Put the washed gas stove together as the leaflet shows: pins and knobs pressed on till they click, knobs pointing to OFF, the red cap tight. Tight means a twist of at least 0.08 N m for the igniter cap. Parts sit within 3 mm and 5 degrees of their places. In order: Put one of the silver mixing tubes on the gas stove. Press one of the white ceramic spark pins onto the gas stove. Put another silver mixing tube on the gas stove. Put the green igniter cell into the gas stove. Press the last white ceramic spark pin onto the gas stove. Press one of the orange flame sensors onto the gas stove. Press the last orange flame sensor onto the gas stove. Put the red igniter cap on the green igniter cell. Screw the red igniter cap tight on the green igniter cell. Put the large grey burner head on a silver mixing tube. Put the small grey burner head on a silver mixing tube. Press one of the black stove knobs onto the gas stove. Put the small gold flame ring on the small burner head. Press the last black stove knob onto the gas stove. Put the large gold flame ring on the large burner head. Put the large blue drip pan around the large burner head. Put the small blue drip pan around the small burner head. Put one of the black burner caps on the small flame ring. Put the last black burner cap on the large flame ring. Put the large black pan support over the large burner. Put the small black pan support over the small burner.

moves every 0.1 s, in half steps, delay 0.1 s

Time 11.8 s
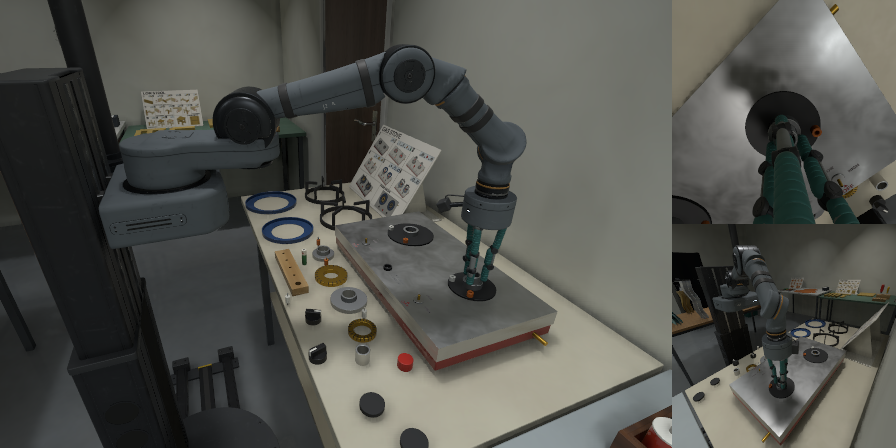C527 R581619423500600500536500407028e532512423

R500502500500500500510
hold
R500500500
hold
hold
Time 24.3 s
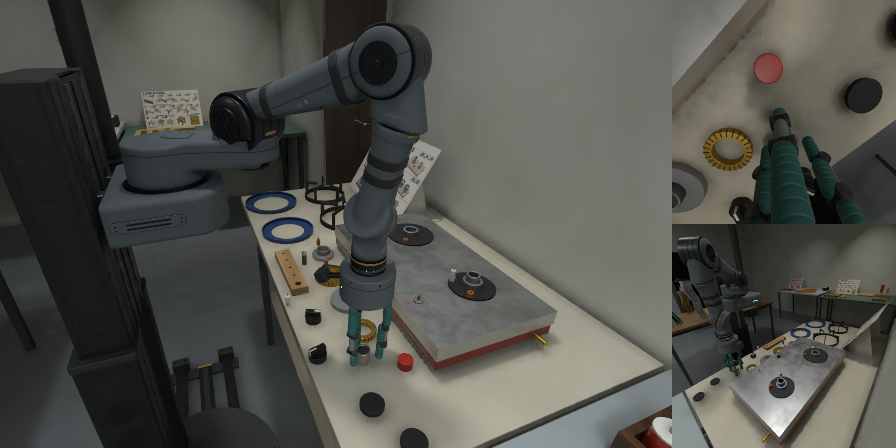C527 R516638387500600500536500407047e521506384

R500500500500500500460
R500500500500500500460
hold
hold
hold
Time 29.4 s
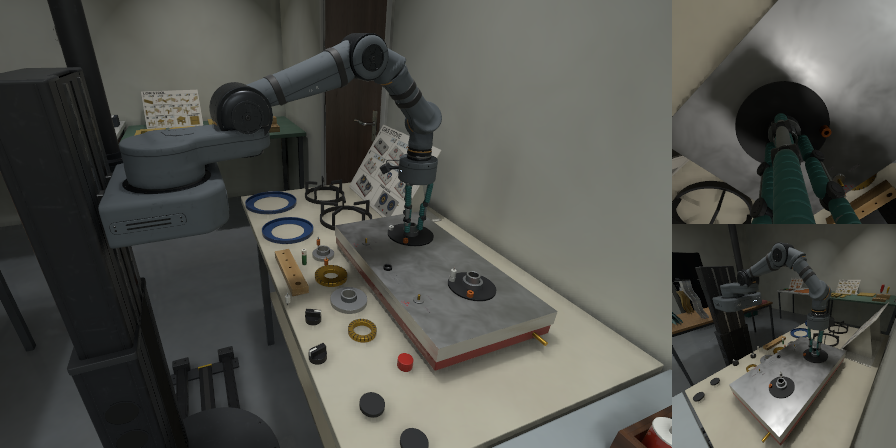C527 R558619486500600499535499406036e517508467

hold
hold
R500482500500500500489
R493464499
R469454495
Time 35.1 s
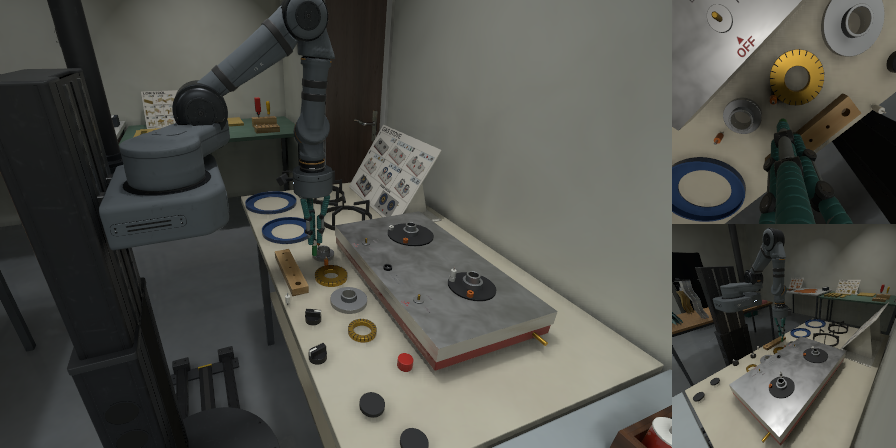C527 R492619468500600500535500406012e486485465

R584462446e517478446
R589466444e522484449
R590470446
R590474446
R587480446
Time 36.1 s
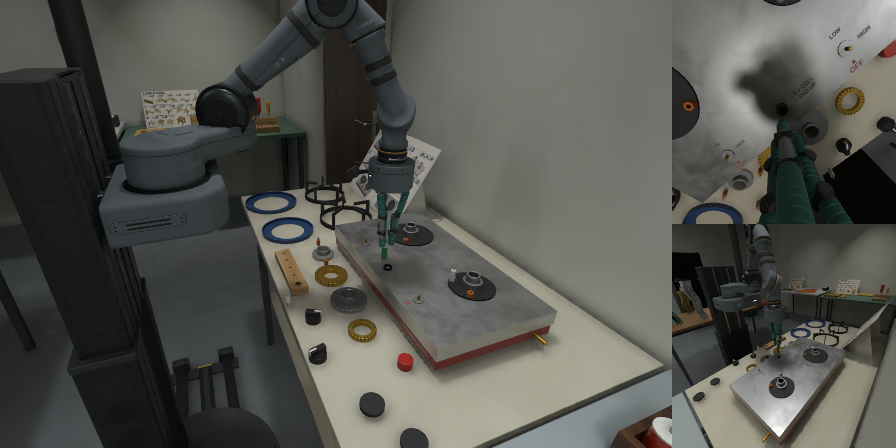C527 R533608443499600500535500406012e501484444

R504504499
hold
hold
hold
R500506500
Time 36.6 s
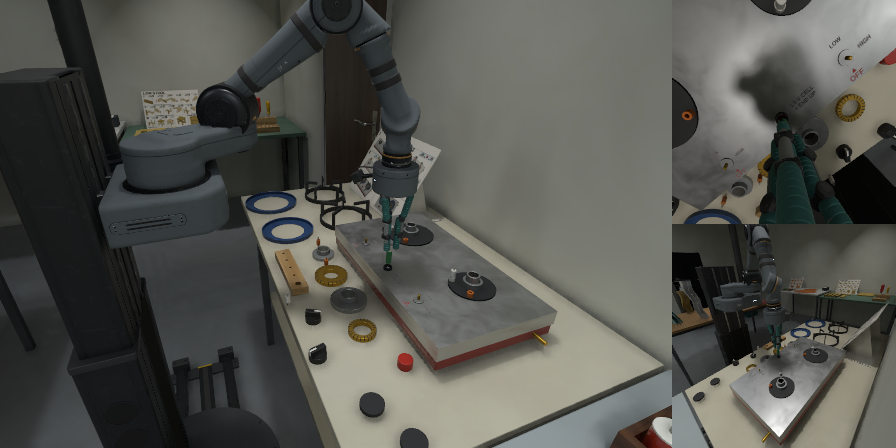C527 R535609442500600500535500406012e503486444

R499512501
R499518501
R500520500
R500520500
R500520500
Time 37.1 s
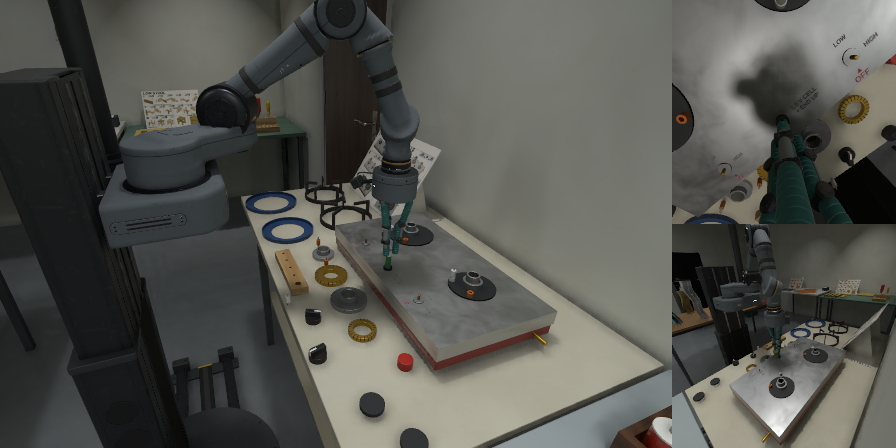C527 R535614442500600500535500406012e505489444

R500520500
R500520500
R500520500
R500520500
R500520500
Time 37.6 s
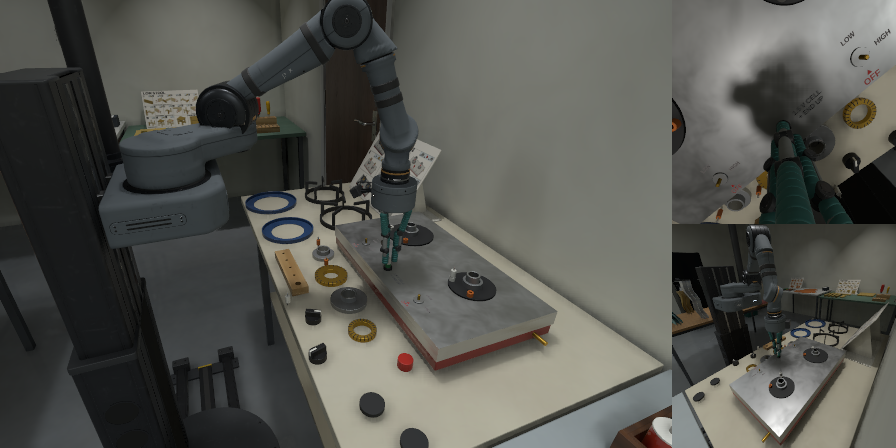C527 R535619442500600500535500406012e507492444

R500518500
R500512500
R500506500
hold
hold
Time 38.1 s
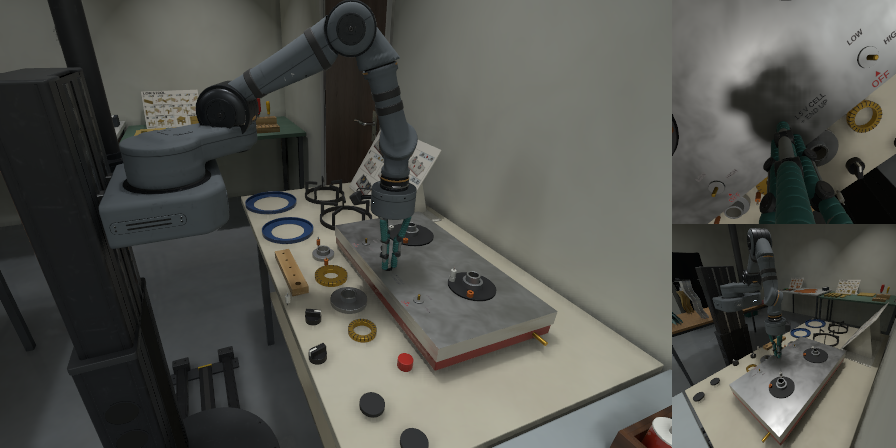C527 R535622442500600500535500406012e509495444

R500500500500500500510
hold
hold
hold
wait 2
R500486500
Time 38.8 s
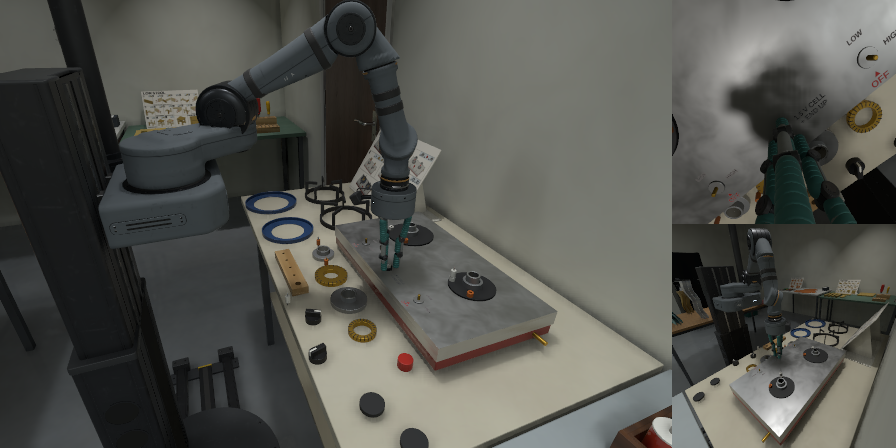C527 R535622442500600500535500406022e509495444

R494470500
R469466495500500500503
R441472489
R419492482
R408512479
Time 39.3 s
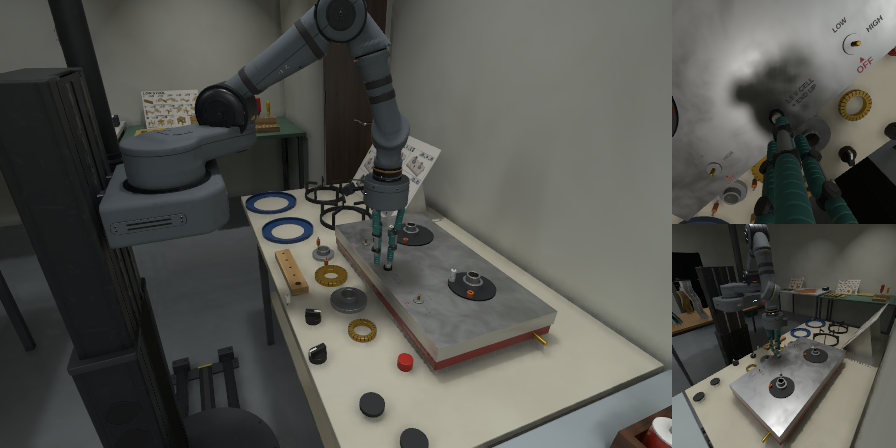C527 R528616441500600500535500406025e504488443

R404524481e466502486
R401526481
R399526480
R402526480
R402526480
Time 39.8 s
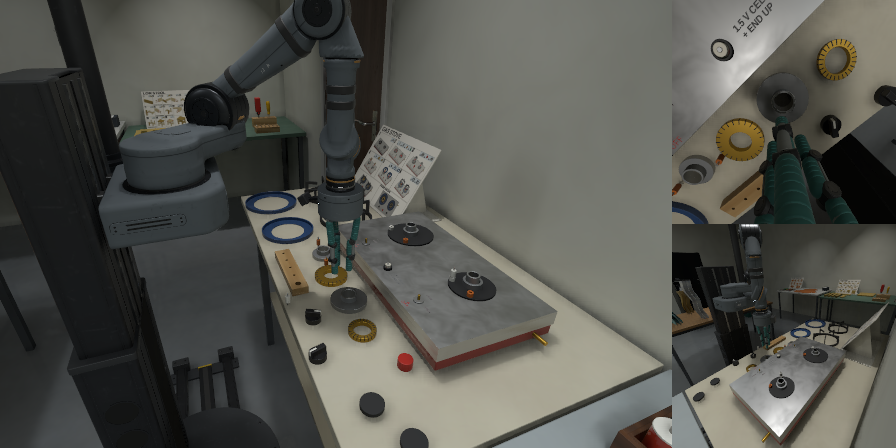C527 R502621436501600500535500406025e496489437

R402526480
R409524481e466532463
R424522484e455528472
R442520488
R465516493e483520489
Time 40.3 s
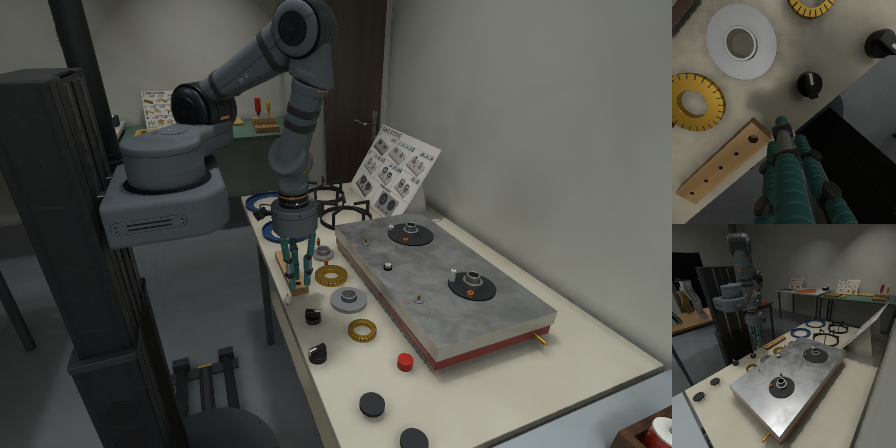C527 R476628431501600501535501406025e487497424

R487510496
R496504499
hold
hold
hold
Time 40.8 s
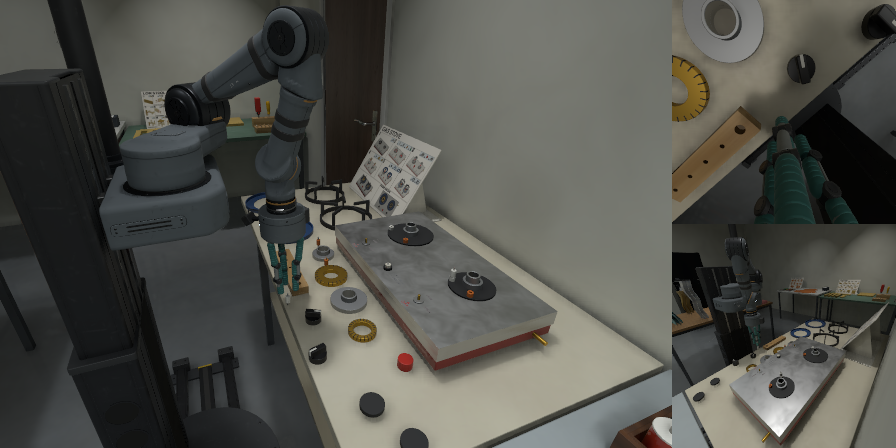C527 R473630430500600500535500406025e486499424

R500510503
R500520503e500522506
R500530503
R500536500
R500532500e501530501
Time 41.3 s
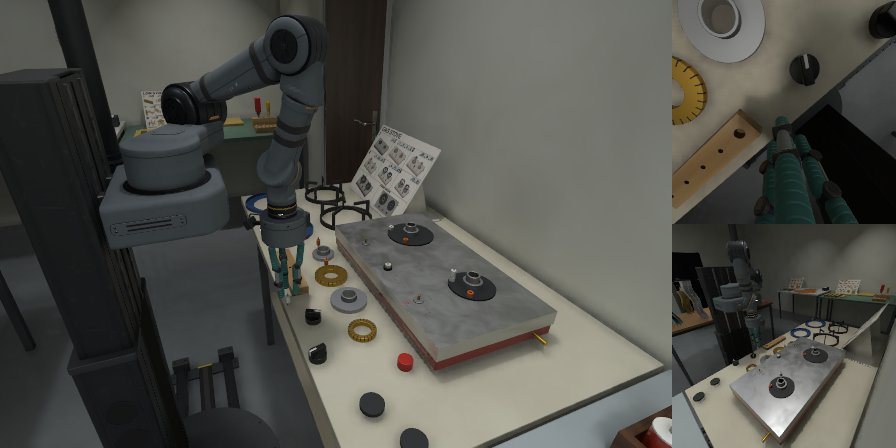C527 R473635431500600500535500406025e487505424

R500522500
R499510499
R500504500
hold
hold
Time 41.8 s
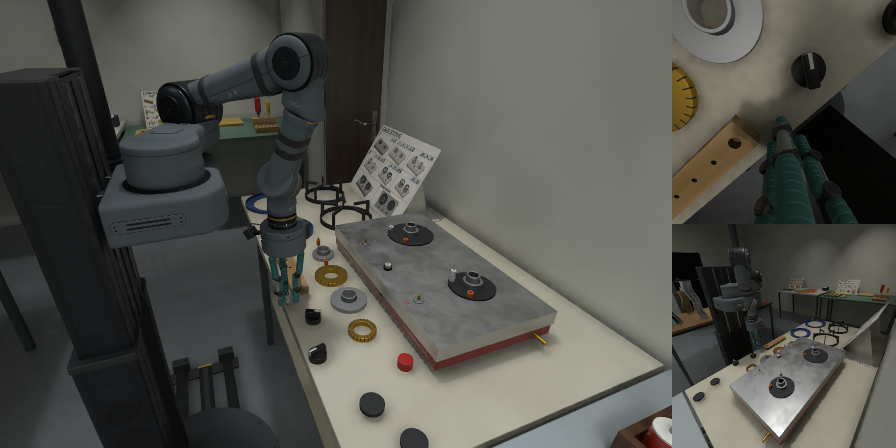C527 R473639431500600500535500406025e487508425

hold
R500500500500500500474
hold
hold
hold
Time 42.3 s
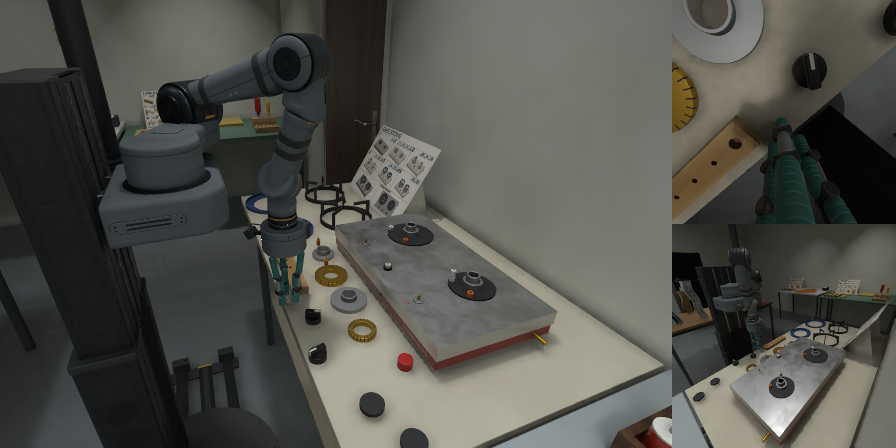C527 R473639431500600500535500406016e487508425

hold
hold
hold
hold
hold
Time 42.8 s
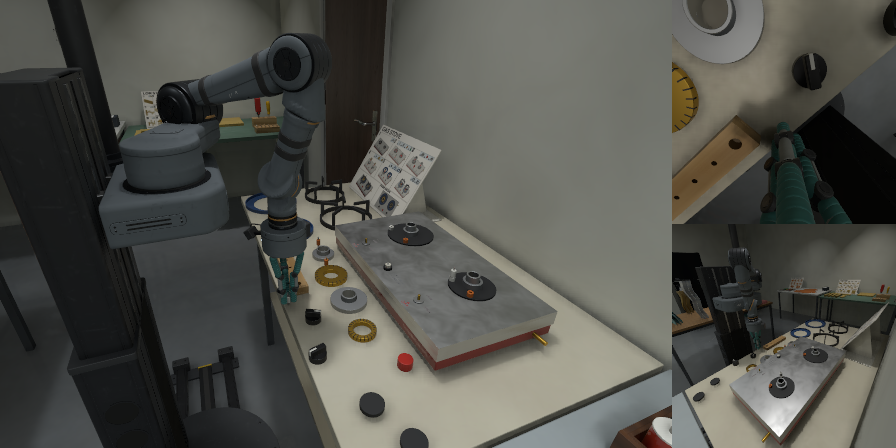C527 R473639431500600500535500406010e487508425

hold
R500484500
R504468504e486462514
R523458520e482450544
R541456538e484448568
R560462553e492454579
